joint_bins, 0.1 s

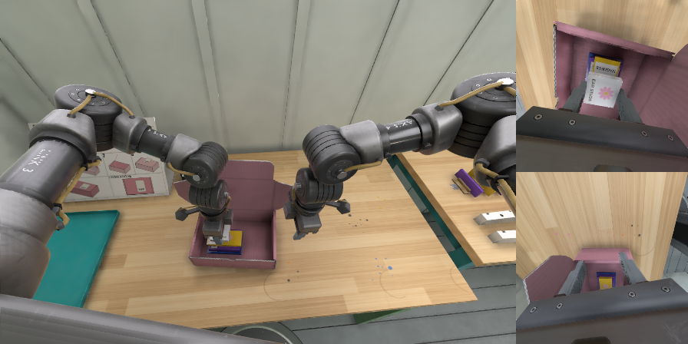R joints 94 10 -108 118 -69 -11 90, 417 -52 163, 8 10 -99, -96 -27 -10, 60. L joints 85 23 -114 118 -69 -16 99, 399 165 88, 0 0 -100, 100 9 0, 53. Torso joints 817. Base. Head 8 49. Camera 127 10 710, 65 9 -76, 14 -99 0

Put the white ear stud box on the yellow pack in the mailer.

128 128 128 128 128 128 128 140 124 127 127 124 130 125 125 98 128 128 128 128 128 128
